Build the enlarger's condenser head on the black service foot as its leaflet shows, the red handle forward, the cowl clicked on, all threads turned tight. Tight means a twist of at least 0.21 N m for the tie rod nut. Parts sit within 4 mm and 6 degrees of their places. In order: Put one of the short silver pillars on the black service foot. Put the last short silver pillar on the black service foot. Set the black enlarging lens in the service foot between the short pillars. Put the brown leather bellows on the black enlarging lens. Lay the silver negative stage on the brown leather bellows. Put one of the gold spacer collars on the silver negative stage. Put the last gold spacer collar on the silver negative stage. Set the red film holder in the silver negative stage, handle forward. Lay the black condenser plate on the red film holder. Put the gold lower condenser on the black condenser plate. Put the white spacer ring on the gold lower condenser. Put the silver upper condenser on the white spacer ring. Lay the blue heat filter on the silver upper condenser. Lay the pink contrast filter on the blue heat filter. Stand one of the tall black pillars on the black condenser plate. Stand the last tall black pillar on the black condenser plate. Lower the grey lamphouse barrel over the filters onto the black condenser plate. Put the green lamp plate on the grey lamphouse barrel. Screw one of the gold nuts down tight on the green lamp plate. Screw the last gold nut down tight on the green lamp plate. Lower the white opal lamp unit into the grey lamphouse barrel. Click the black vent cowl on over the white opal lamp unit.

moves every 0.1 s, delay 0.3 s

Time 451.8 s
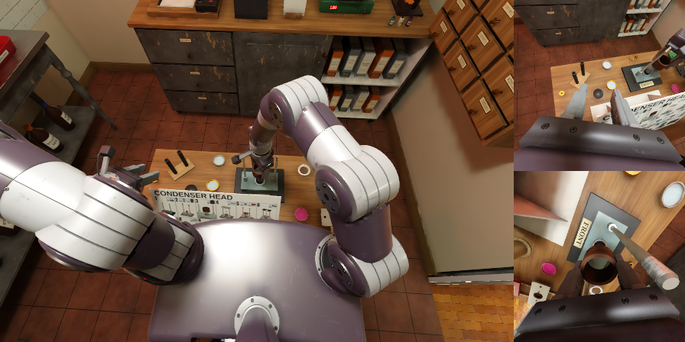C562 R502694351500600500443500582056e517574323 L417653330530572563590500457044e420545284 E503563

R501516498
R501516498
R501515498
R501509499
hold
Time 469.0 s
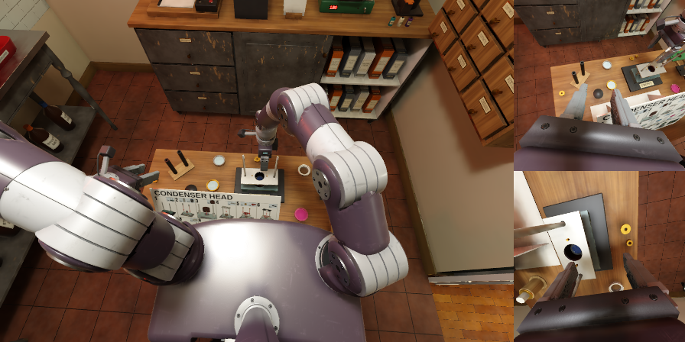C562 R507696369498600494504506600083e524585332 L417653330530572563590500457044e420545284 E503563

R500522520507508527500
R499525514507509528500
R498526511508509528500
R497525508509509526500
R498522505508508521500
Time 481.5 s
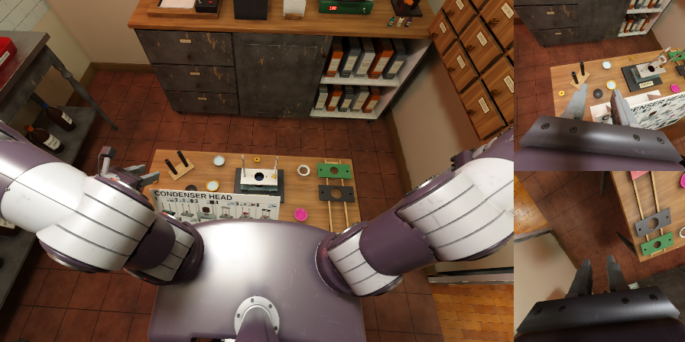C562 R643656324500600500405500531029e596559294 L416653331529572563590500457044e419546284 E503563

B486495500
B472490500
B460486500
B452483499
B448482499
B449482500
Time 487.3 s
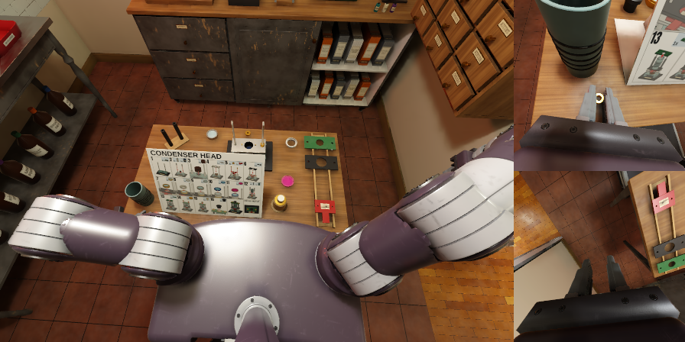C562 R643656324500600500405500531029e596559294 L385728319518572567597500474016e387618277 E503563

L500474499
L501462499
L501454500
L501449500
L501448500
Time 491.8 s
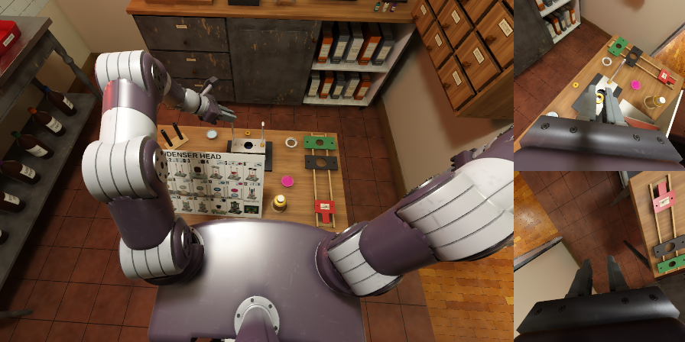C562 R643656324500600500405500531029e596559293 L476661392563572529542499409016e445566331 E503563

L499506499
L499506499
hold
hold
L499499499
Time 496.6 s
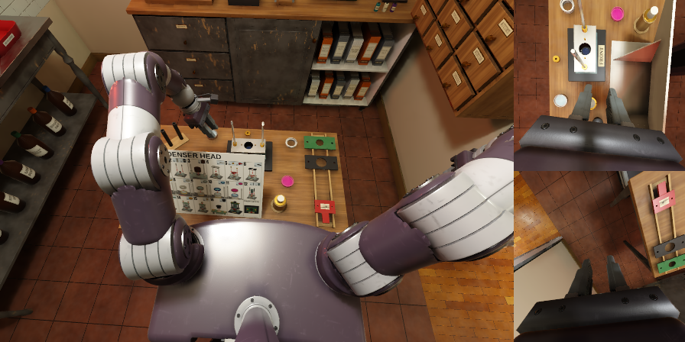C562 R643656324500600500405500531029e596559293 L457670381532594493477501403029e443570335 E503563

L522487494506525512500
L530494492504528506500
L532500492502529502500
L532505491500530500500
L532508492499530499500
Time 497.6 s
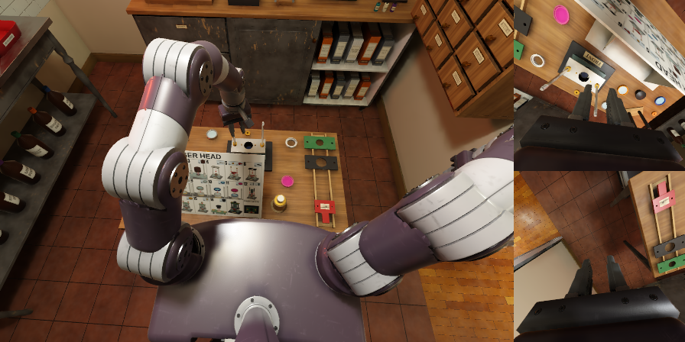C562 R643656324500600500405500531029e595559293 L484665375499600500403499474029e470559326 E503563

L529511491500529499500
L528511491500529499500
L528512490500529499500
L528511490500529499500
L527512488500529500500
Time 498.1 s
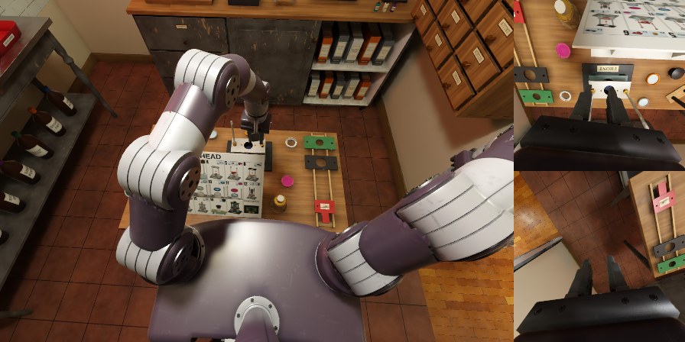C562 R643656324500600500405500531029e595559293 L501672371499600500405499531029e480564326 E503563

L527512487501529500500
L526511486501529499500
L526511485500529499500
L526512484500529499500
L525512482500529499500
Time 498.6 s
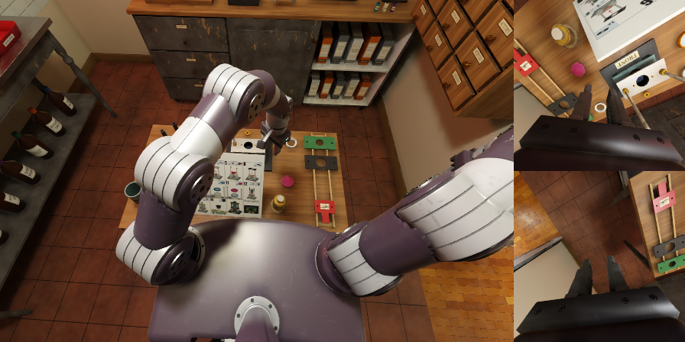C562 R643656324500600500405500531029e595559293 L515678366499600500432499574029e488569325 E503563

L524512481500530499500
L523512480500530500500
L523512479500529500500
L523512478500529499500
L522513477500529499500
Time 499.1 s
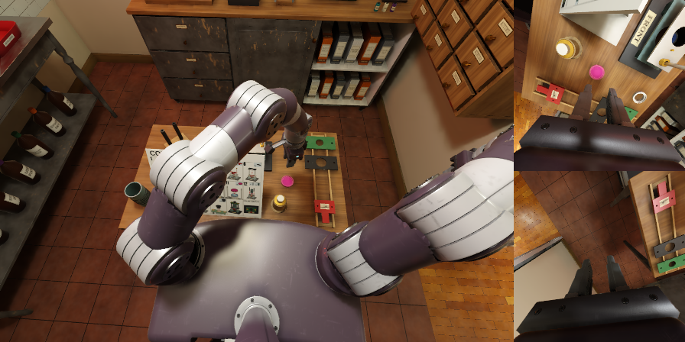C562 R643656324500600500405500531029e595559293 L531686356499600500489500599029e500576320 E503563

L521512476500529499500
L521512475500529499500
L521513473500529500500
L521513473500529500500
L521513473500530499500
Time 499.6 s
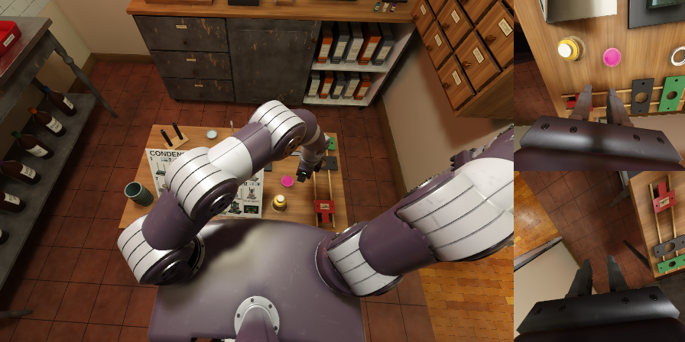C562 R643656324500600500405500531029e595559293 L543693343500600500544500590029e509582314 E503563

L521514472500529499500
L522515471500529499500
L522516472500529499500
L522518471500529499500
L522521471500529499500
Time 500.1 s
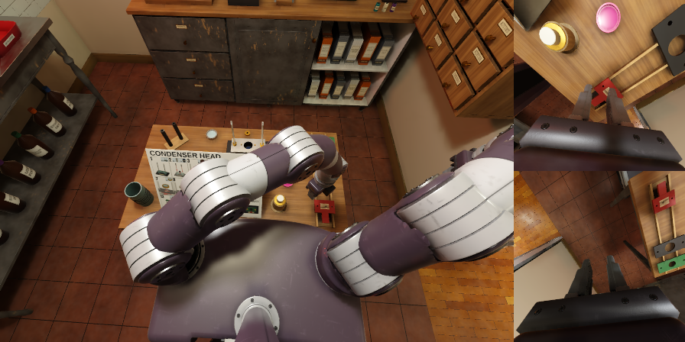C562 R643656324500600500405500531029e595559293 L556702328499600500586500552029e517590306 E503563

L521523474500528499500
L515522481500522499500
L508519488500516499500
L503511495500508499500
L500503498500502499500
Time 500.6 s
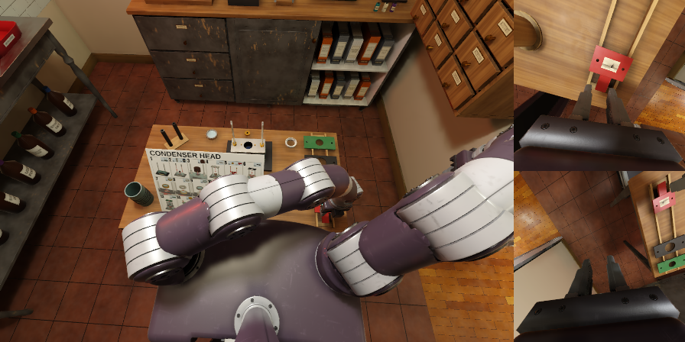C562 R643656324500600500405500531029e595559294 L567714315499600500600501502029e524604297 E503563

hold
hold
hold
hold
L499498500500500500512
hold
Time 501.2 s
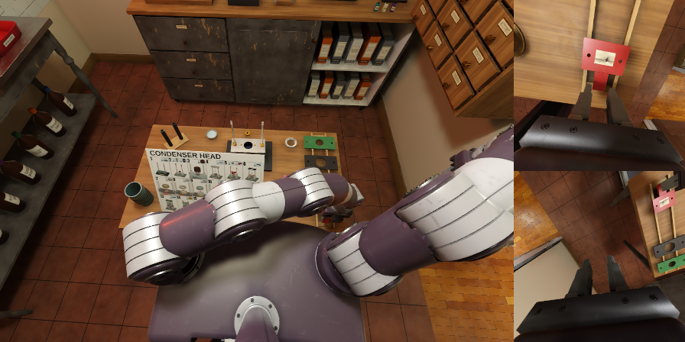C562 R643656324500600500405500531029e595559294 L568717313500600500600500494029e524607296 E503563

hold
hold
L500505500
L500515501
L499521501500499500500
L499521500
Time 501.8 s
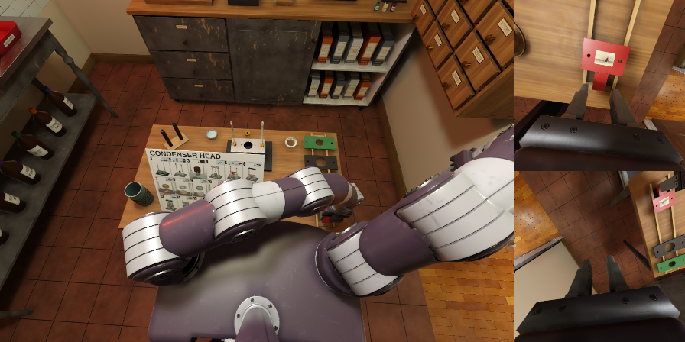C562 R643656324500600500405500531029e595559294 L568717314500600500600500494041e524607296 E503563

L499515499
hold
hold
L499499499
hold
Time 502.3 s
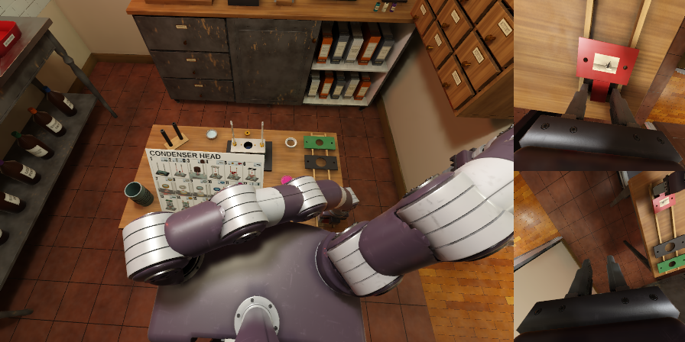C562 R643656324500600500405500531029e595559294 L568727314500600500600500495041e524618296 E503563

L499499500500500500460
hold
hold
L499499499
L499494499
L499486499
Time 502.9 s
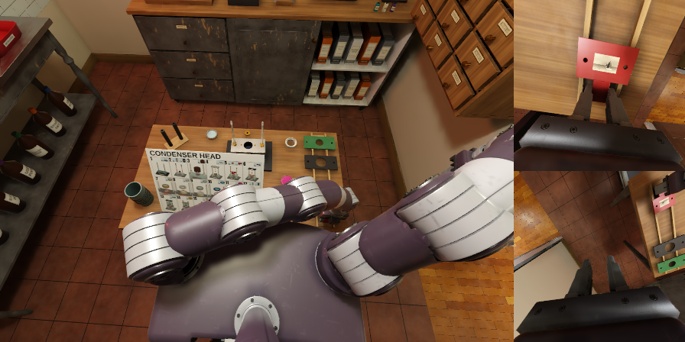C562 R643656324500600500405500531029e595559294 L568727314500600500600500495027e524618296 E503563

L499477499
L498471499
L499471499
L499476499
L499484499
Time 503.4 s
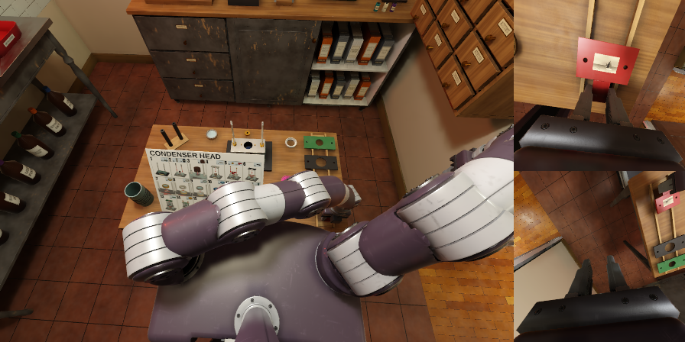C562 R643656324500600500405500531029e595559294 L569718314500600500600500495027e524609296 E503563

hold
hold
hold
B504500500
B515500500
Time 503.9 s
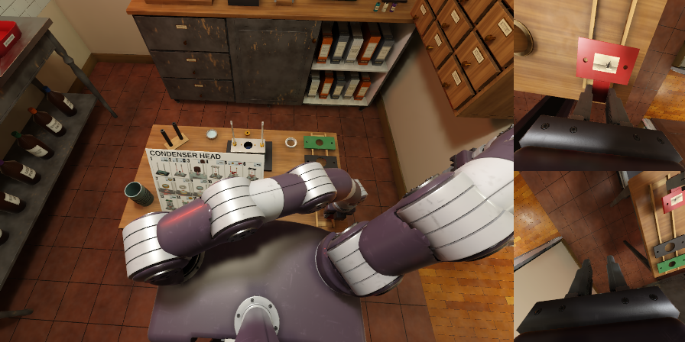C562 R643656324500600500405500531029e595559294 L569711314500600500600500495027e524602296 E503563

B530501500
B543501500
B549501500
B549501500
B543501500
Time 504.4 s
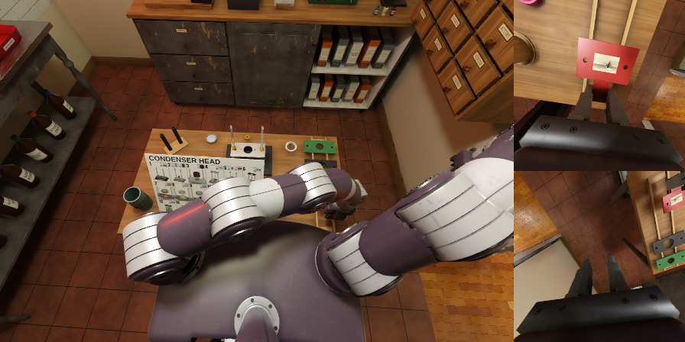C562 R643656326500600501405499531029e595559294 L569711316500600501600500495027e524602297 E503563

B530501500
B514501500
hold
hold
hold
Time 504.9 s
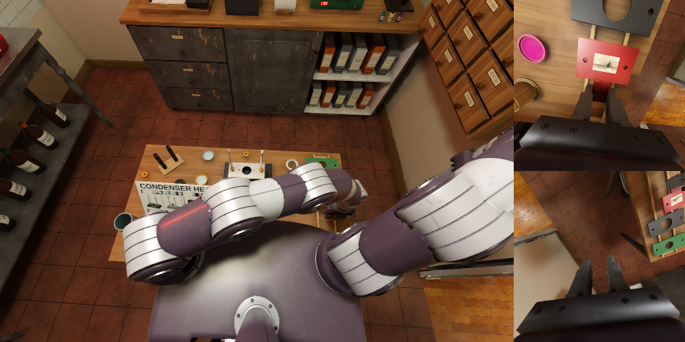C563 R643657323500600499405500531029e594559290 L569712312500600499600500495027e524602293 E503563

hold
hold
hold
hold
hold
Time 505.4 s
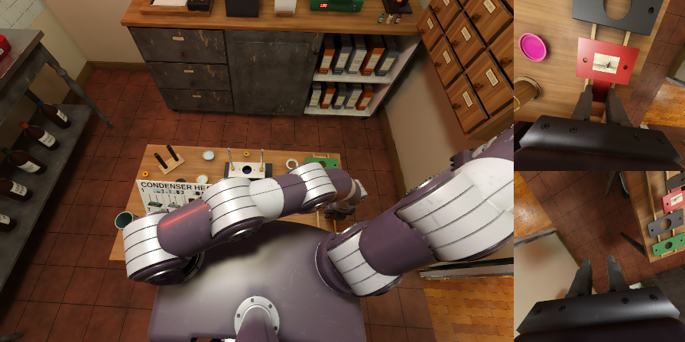C562 R643656325500600500405500531029e595559294 L569711314500600500600500495027e524603297 E503563

L498485499
L495470501
L490459503
L484454505
L477453508
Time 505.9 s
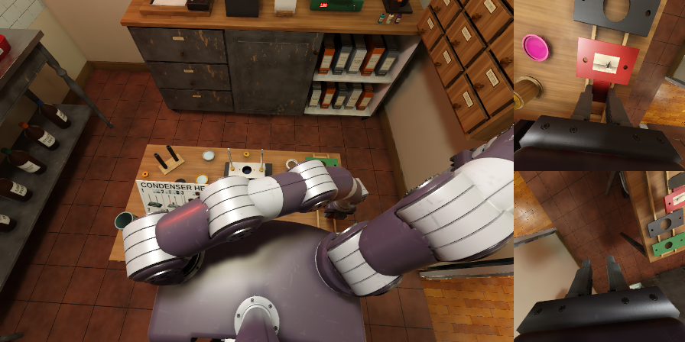C562 R643656324500600500405500531029e595559294 L568705314500600500600500495027e523596297 E503563

L471456510
L466461512
L462464514
L459468515
L457471516500499501500
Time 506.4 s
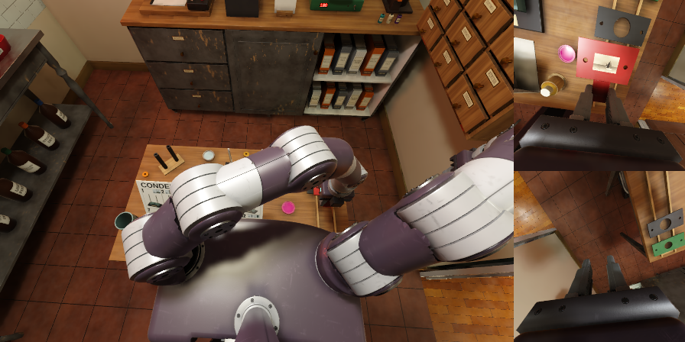C562 R643656324499600500405500531029e595559294 L557684318501600500600499495027e516576298 E503563

L455474517
L454475517
L455476516
L455475517
L454475517
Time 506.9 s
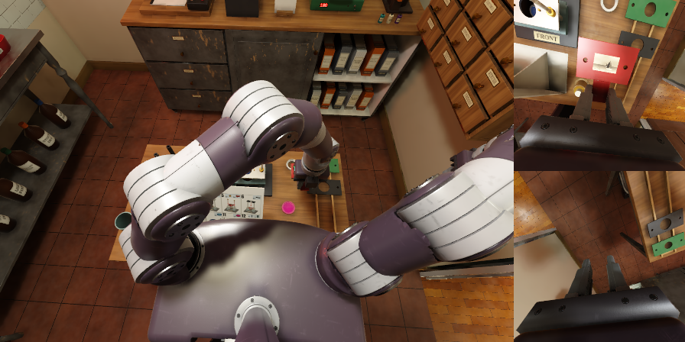C562 R643656324499600500405500531029e595559294 L535668327501600500600499496027e500557301 E503563

L454476517
L454479517
L453484518
L454495517
L458506515
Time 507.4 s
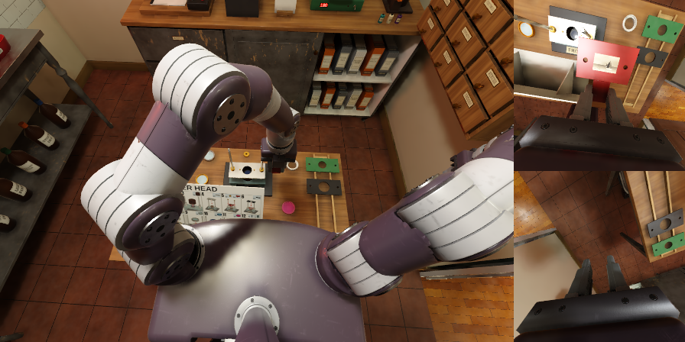C562 R643656324499600500405500531029e595559294 L511655337501600500600499496027e483545302 E503563

L469514511
L481518507
L488519504
L491519502
L493520501501499500500
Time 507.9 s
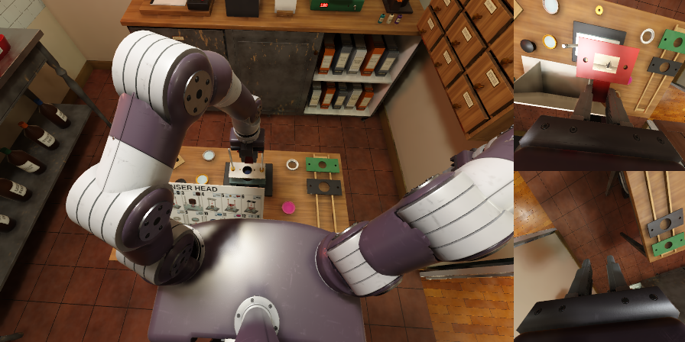C562 R643656324500600500405500531029e596559293 L491658345500600499600500496027e472545307 E503563

L495521501
L496521500501500500500
L497520500
L499520500
L499521499
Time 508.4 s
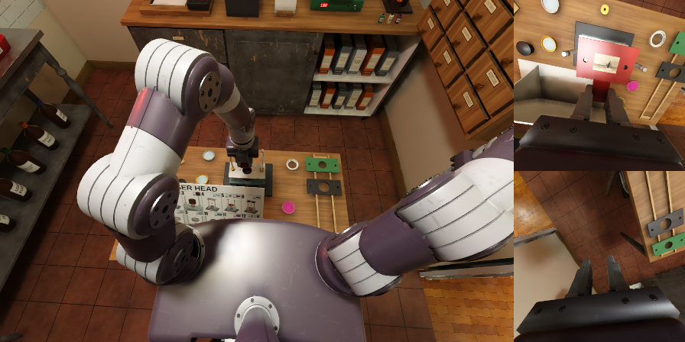C562 R643656324500600500405500531029e595559293 L488669346500600499600500497027e473550313 E503563

L499524499
L499527499
L499533499
L499536500
L499532499
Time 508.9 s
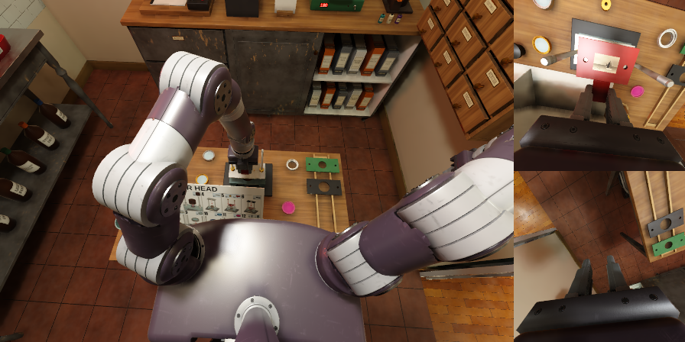C562 R643656324500600500405500531029e595559293 L487683346500600499600500497027e476562321 E503563

L499525499
L499513499
L499504499
hold
L499499499
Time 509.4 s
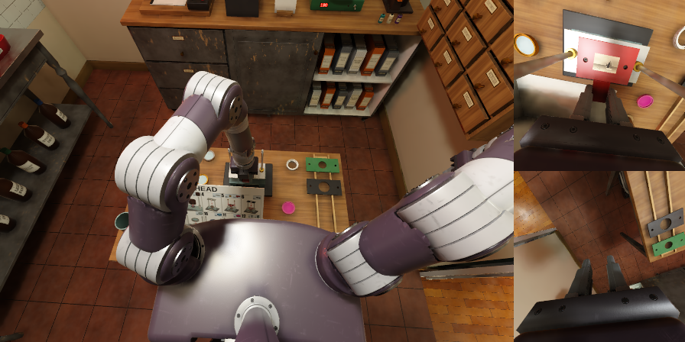C562 R643656324500600500405500531029e595559293 L487699346500600500600500497027e479574327 E503563

hold
L499503499
L499507499499500500500
L499508499
L499506500
L499505499500500499500
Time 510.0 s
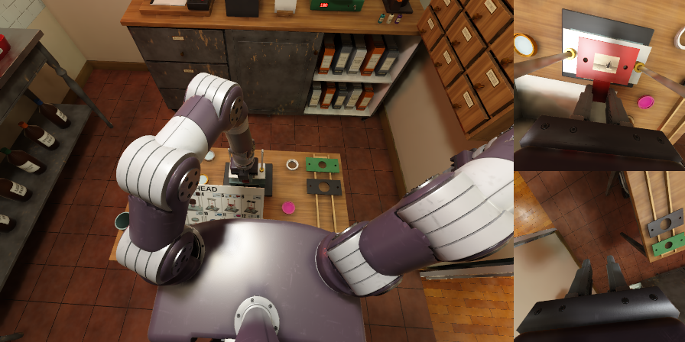C562 R643656324500600500405500531029e595559293 L487700346500600500600500497027e479575327 E503563

L499505499
L499506499
L499506499
hold
hold
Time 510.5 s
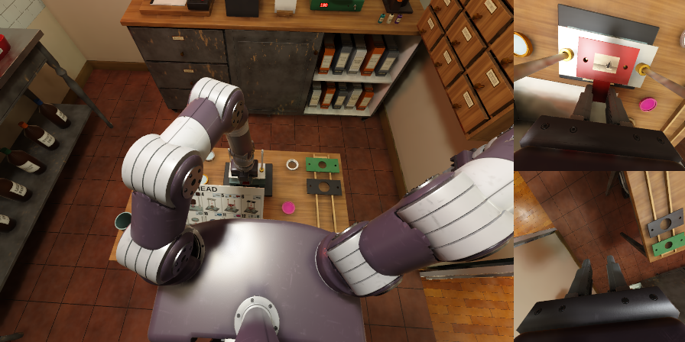C562 R643656324500600500405500531029e595559293 L487704346500600499600499497027e479579329 E503563

L499500499500500500512
hold
hold
hold
hold
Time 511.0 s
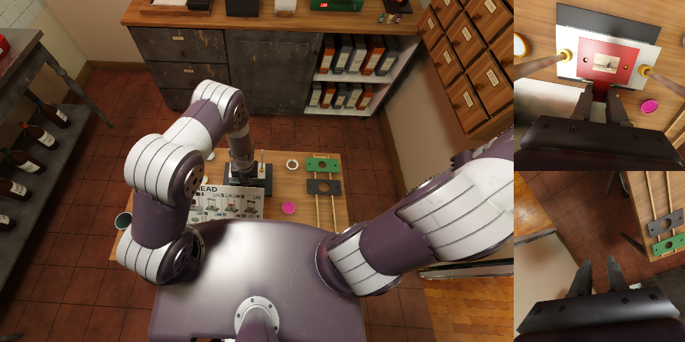C562 R643656324500600500405500531029e595559293 L487705346500600499600500497039e480581329 E503563

hold
R489506503500506500540 L497486498500497500500
R478515507500512500540 L494473497500494500500
R469521509500518500540 L484466495500491500500
R463525511500523500525 L474463492500488500500
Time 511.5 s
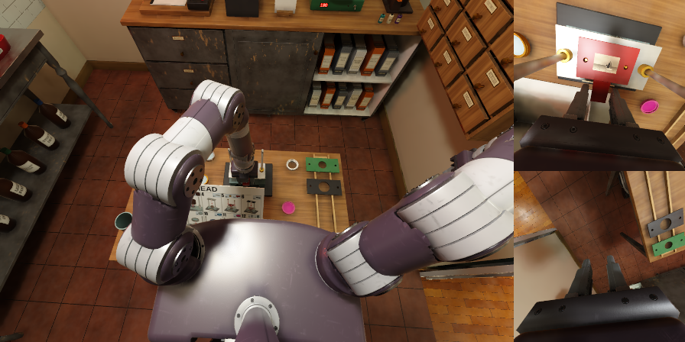C562 R641658325499600500406499534033e595559294 L487703346500600499600500499039e479578328 E503563

R461527512500526499500 L466465490500486500500
R461527513501527499500 L460470488499485500500
R462526512501527500500 L456476488499485500500
R463526512501528500500 L454479489500485501500
R464526512501528500500 L454479493500484501500
